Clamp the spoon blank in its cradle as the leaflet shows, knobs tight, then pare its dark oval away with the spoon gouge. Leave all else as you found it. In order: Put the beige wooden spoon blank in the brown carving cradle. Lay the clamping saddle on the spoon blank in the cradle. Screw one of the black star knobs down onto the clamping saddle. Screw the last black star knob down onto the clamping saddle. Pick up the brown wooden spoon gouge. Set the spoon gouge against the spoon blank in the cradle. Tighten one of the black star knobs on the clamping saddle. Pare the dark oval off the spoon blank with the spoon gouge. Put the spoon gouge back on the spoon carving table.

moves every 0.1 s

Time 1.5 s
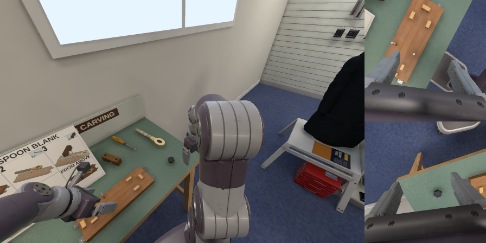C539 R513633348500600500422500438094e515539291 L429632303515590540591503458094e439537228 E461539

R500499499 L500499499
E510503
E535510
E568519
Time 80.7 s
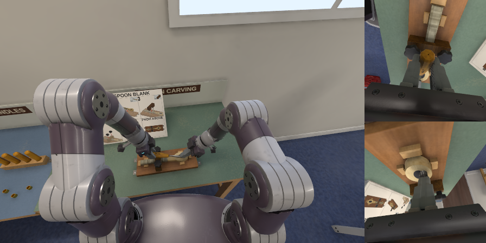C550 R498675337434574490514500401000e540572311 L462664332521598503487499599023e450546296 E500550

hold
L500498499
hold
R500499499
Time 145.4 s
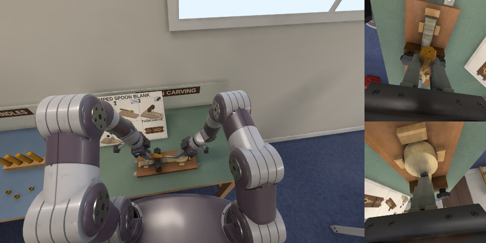C550 R489681339434575490515500401000e533574322 L454668333521598503486500599023e447553294 E500550

R492506498 L491500498
R524508502 L523500502
R543509505 L543500506
R535508505 L535501506
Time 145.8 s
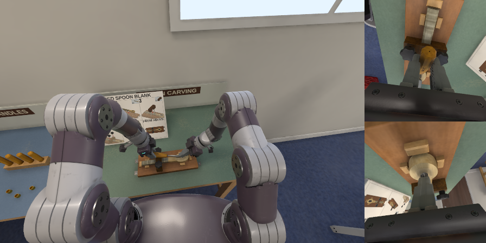C550 R499682341433574491515501401000e538575325 L463668335519598504485498599023e451553295 E500550

R511506502 L512501503
R479500498 L481500499
R457495495 L460499496
R466500495 L468500496
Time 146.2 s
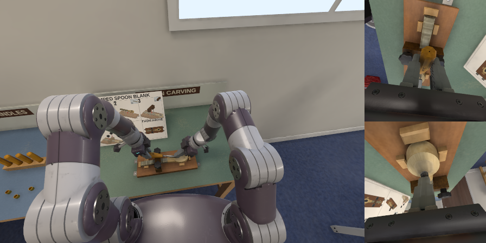C550 R489681340434575490515500401000e533574322 L454668334521598503486500599023e447553294 E500550

R487506498e493503499 L486501498e494499503
R501508499 Le499498504
hold
hold
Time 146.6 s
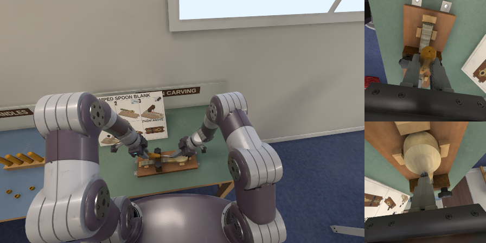C550 R487682341433574491515501401000e531575323 L452668334520598504486499599023e445553296 E500550

R501507499
R504507499 L505501500
R523507502 L524500503
R541507505 L543500506
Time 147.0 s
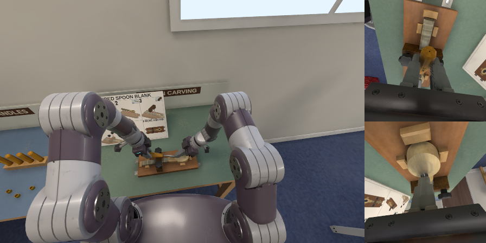C550 R495682342434574491515501401000e535575324 L459668335519598504485499599023e449553296 E500550

R534506505 L537501506
R512505501 L514501502
R481499498 L483500499
R459495495 L462499497
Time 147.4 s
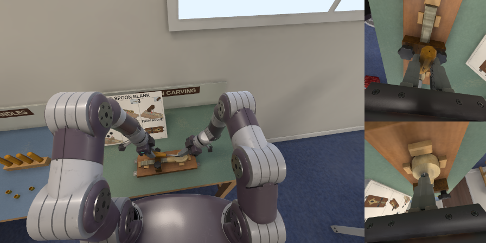C550 R493681341434574490515500401000e536575323 L457668335520598503486500599023e448553296 E500550

R467499496 L468499497
R492506498 L490500498
R523508502 L521500502
R541508505 L540500505
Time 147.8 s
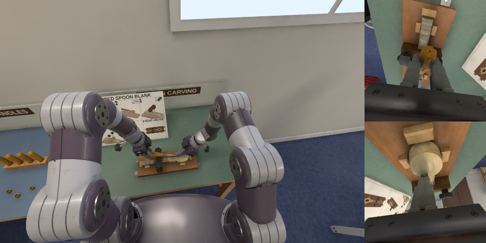C550 R495682343434574491515501401000e535575324 L459668336520598504485499599023e449553297 E500550

R532507504 L533501505
R510505501 L512501503
R483499498 L485500499
R464494496 L467499497
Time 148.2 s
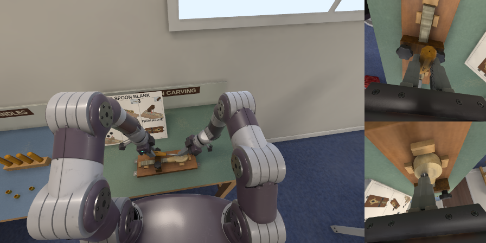C550 R493681342434575490515500401000e536575323 L458668336520598503486500599023e449553296 E500550

R471499496 L473500497
R493506498 L491500498
R519508502 L516500501
R533509504 L532500504
